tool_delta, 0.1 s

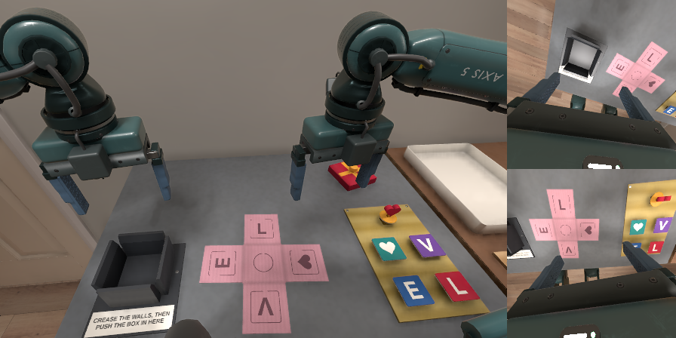R 127 276 285, 0 100 0, 97 0 24, 110. L -196 269 250, 0 100 0, 97 0 24, 110. Base. Camera 1303, 0 65 76, 100 0 0

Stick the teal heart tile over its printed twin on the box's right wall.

R499504504500500500460 L500500500 B500500500
